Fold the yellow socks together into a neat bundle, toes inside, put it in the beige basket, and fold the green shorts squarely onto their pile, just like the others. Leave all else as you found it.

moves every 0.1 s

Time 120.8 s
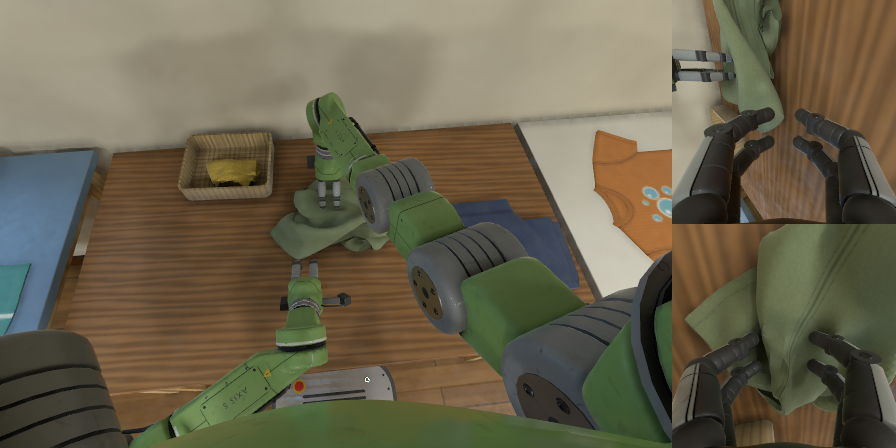C562 R495692373500599483504483401054t519465646i518535646m482535646r482464646e522605316 L483684312495570571505571430022t518519646i518482646m482481646r482519647e424635222 E495562

R501500499501500500500
R501500499
hold
hold
R501500498t500503500i500497500m500497500r500503500
R501501498t500504500i500495500m500495500r500505500
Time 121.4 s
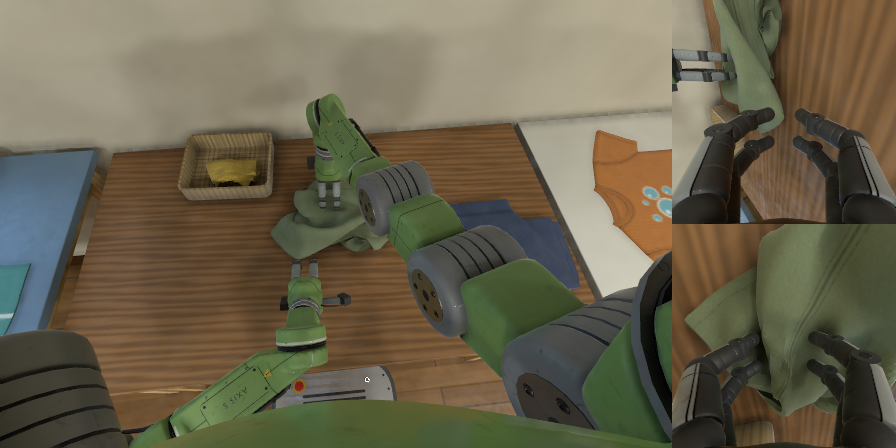C562 R495692373500599484504484401052t519466646i518534646m482534646r482465646e522606315 L483684312495570571505571430022t518519646i518482646m482481646r482519647e424635222 E495562

R501502498t500504500
R501502498t500504500i500495500m500495500r500505500
R501502498t500504500i500495500m500495500r500505500
Rt500504500i500495500m500495500r500505500
R500500498t500504500i500495500m500495500r500505500
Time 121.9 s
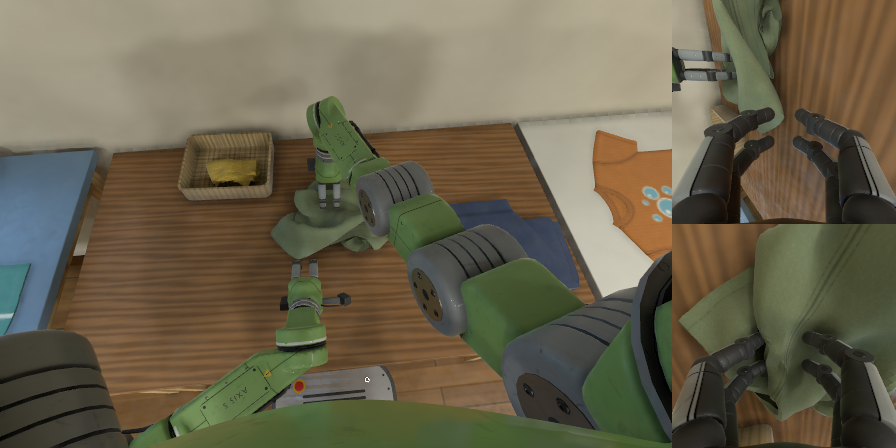C562 R495694373500599484504484401039t519472646i518528647m482528646r482472646e522606315 L483684312495570571505571430022t518519646i518482646m482481646r482519647e424635222 E495562

Rt500504500i500495500m500495500r500505500
R501500498t500504500i500495500m500495500r500505500
R501500498t500504500i500495500m500495500r500505500
Rt500504500i500495500m500495500r500505500
Rt500504500i500495500m500495500r500505500
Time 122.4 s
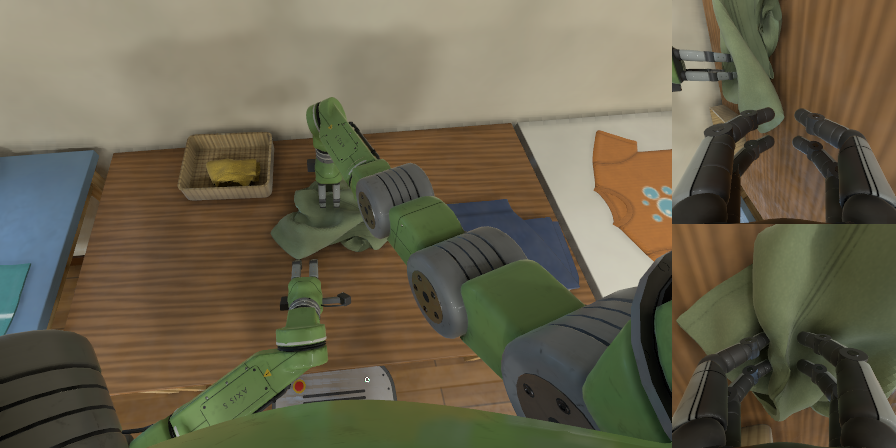C562 R495694373500599484504484401028t519478646i518522647m482522647r482479647e522607315 L483684312495570571505571430022t518519646i518482646m482481646r482519647e424635222 E495562

R501500498t500504500i500495500m500495500r500505500
R501500497t500504500i500494500m500495500r500505500
Rt500504500i500494500m500495500r500505500
R500500497t500504501i500494500m500494500r500505500
Rt500504501i500494500m500494500r500505500
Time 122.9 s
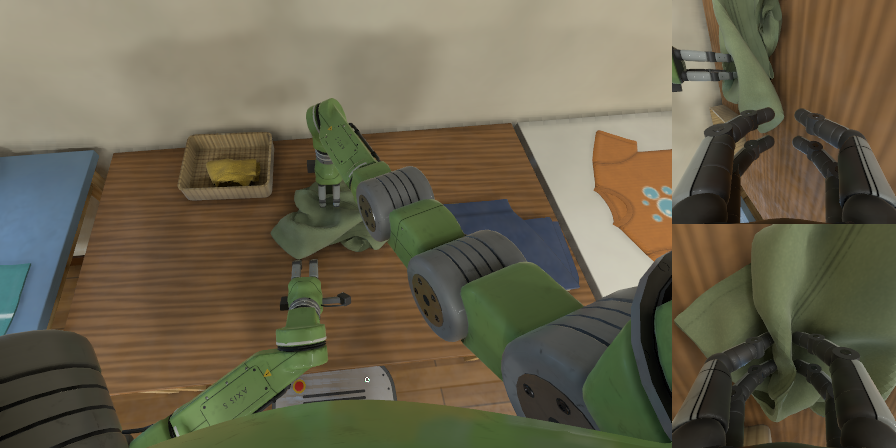C562 R495694372500599484504484401016t519484647i518516647m482516647r482484647e522608314 L483684312495570571505571430022t518519646i518482646m482481646r482519647e424635222 E495562

R501500498t500505500i500493500m500494500r500506500
R501500498t500507499i500493499m500494499r500506499
R501500497t500507499i500492499m500493499r500507499
Rt500506499i500492499m500493499r500507499
Rt500506499i500492499m500493499r500507499
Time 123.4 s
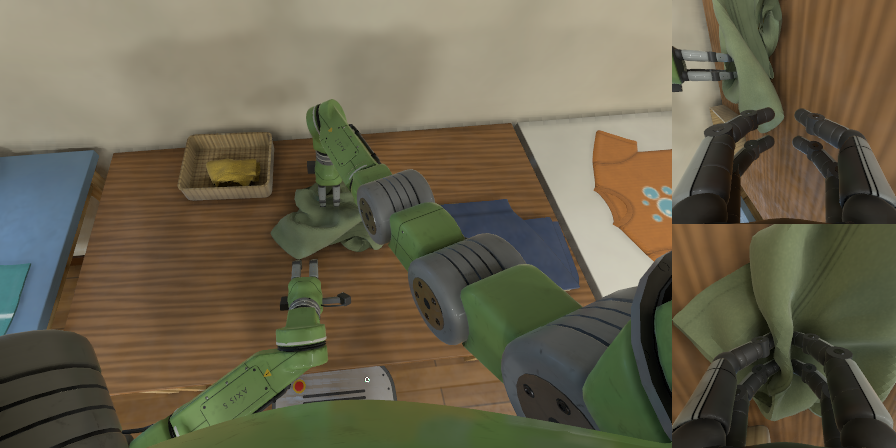C562 R495694371500599484504484401006t519489647i518511649m482511648r482489648e522609313 L483684312495570571505571430022t518519646i518482646m482481646r482519647e424635222 E495562

Rt500502499i500497498m500493499r500507499
Rm500492499r500508499
Rm500495499r500504499
Rt500514494i500479491m500482491r500519490
R501499499t500524488i500465481m500468480r500533479
R501495499502500500500t500529483i500458472m500460471r500541471
R501490498503500500500
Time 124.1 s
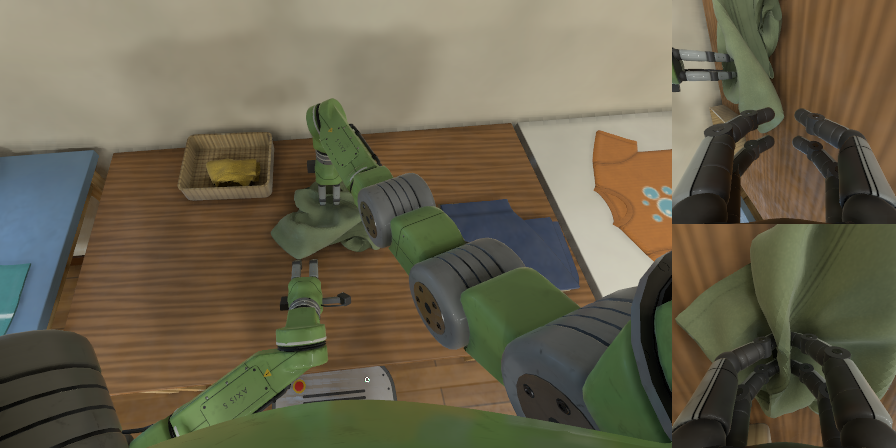C562 R495693371500599486504486401001t518491646i518508647m482508647r482491647e523610312 L483684312495570571505571430022t518519646i518482646m482481646r482519647e424635222 E495562

R502483497504500500500
R503477497506500500500
R504472495508500500500
R505469494508500500500m500462473
R506467494509500500500
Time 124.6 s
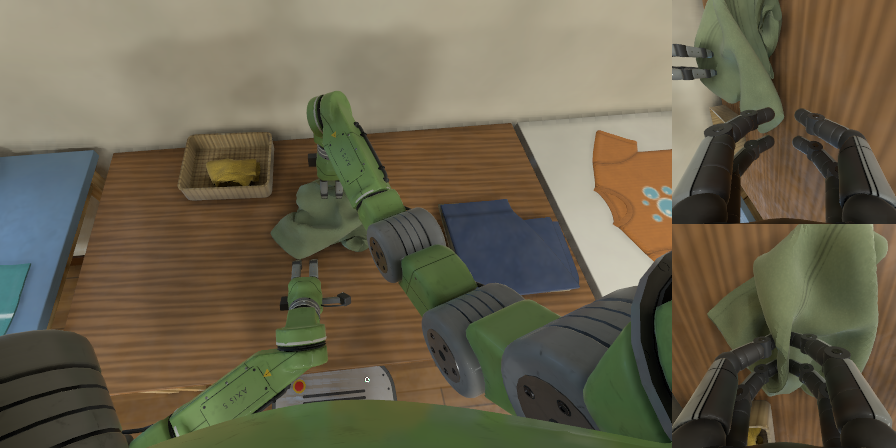C562 R497680370500600499503499400001t518491646i518508647m482508647r482491647e526617301 L483684312495570571505571430022t518519646i518482646m482481646r482519647e424635222 E495562

R507466495509500500500
R509467495509500501500r500540472
R510468494509500502500
R512469493509500502500
R514468493509500501500
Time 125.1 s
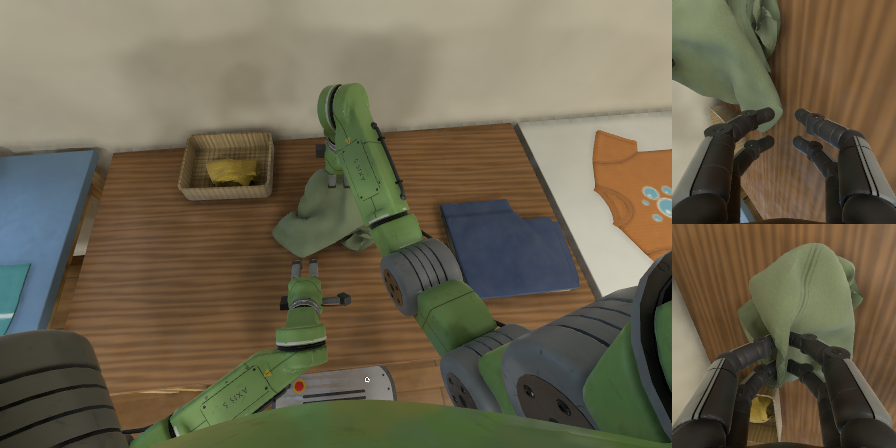C562 R501665368497599514503514401001t518491647i518508647m482507647r482491647e531620289 L483684312495571571505571430022t518519646i518482646m482481646r482519647e424635222 E495562

R515469493509500501500
R517469492509500501500
R518470492509500501500
R518470492509500501500
R517470492509500502500
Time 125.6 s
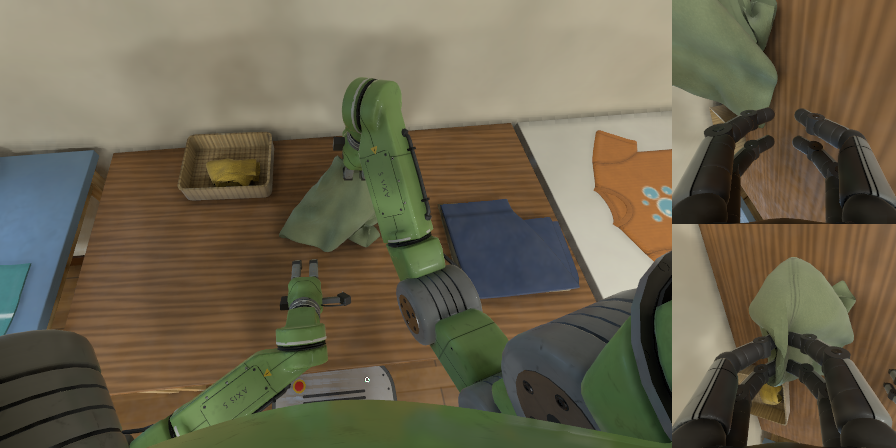C562 R510649364495595531502531405001t519491647i518508646m482507646r482491647e537622279 L483684312495570571505571430022t518519646i518482646m482481646r482519647e424635222 E495562

R517469491509500502500
R516470491509500501500
R515470492510500501500
R515470492510500502500
R514470491511500502500
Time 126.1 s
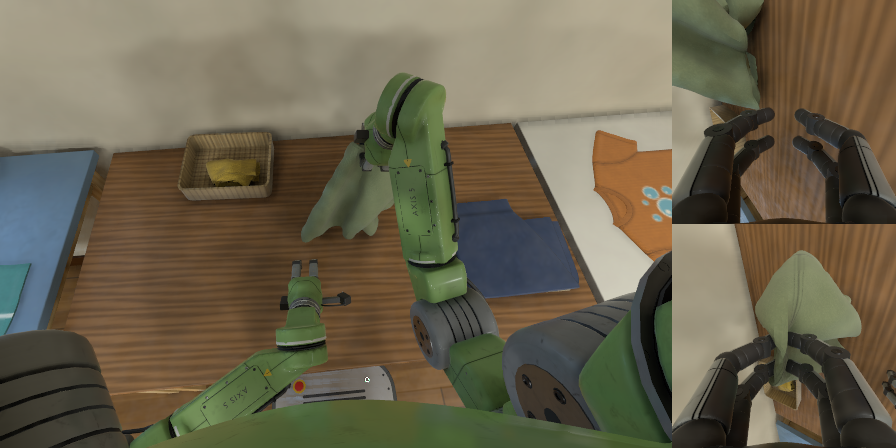C562 R519631361491587549501549413001t519491647i518507646m482507646r482491648e541623271 L483684312495570571505571430022t518519646i518482646m482481646r482519647e424635222 E495562

R514470491511500502500
R513470492511500501500
R512473492510500501500
R509478493508500501500
R507483495506500501500
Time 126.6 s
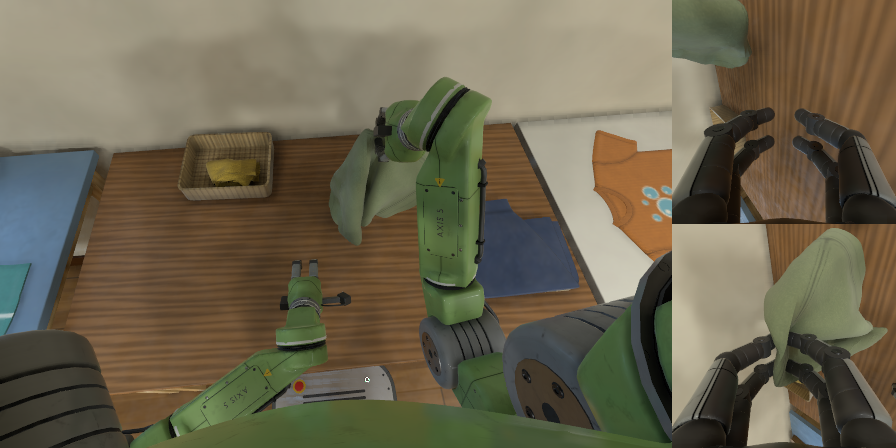C562 R524617358489576563499564423001t519491647i518507646m482507646r482491648e544624265 L483684312495570571505571430022t518519646i518482646m482481646r482519647e424635222 E495562

R505489497504500501500
R503494498
R501497498501500500500
hold
hold
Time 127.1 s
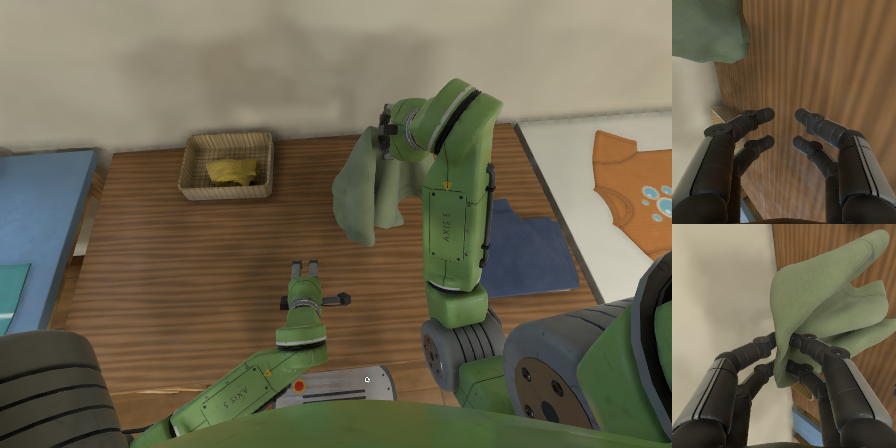C562 R526615357488575565499566425001t519491647i518507646m482507646r482491648e544624264 L483684312495570571505571430022t518519646i518482646m482481646r482519647e424635222 E495562

hold
hold
R499499499
hold
hold
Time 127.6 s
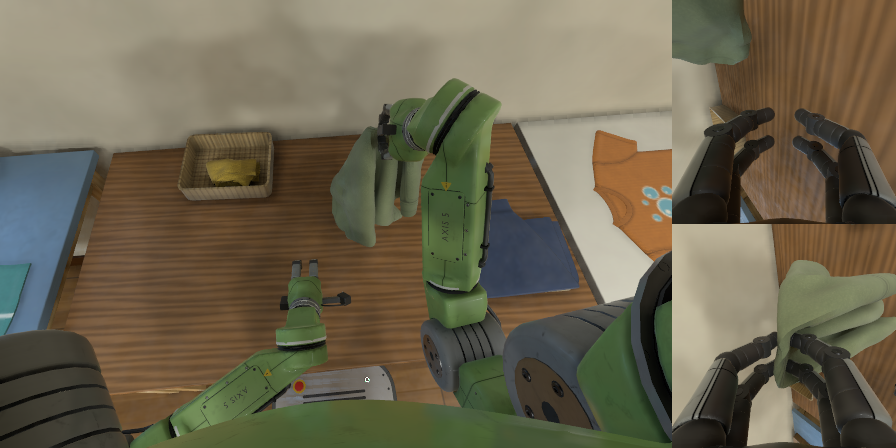C562 R525615357488575565499566425001t519491647i518507646m482507646r482491648e544624264 L483684312495570571505571430022t518519646i518482646m482481646r482519647e424635222 E495562

hold
hold
hold
hold
hold
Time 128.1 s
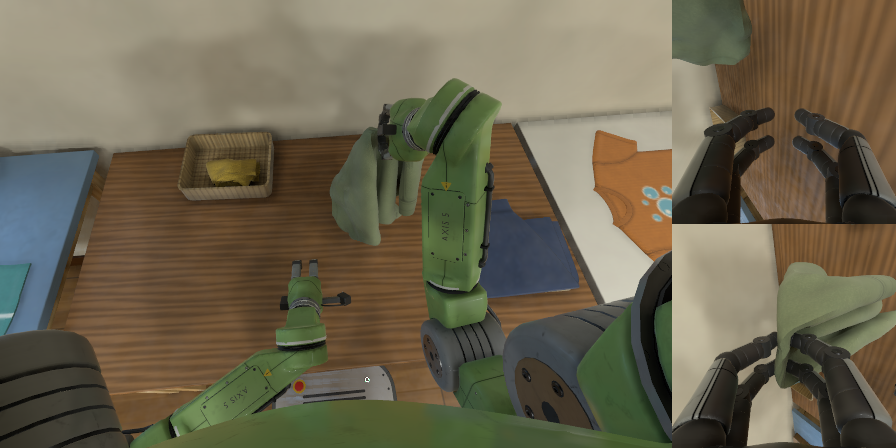C562 R525615357488575565499566425001t519491647i518507646m482507646r482491648e544624264 L483684312495570571505571430022t518519646i518482646m482481646r482519647e424635222 E495562

hold
hold
hold
hold
hold
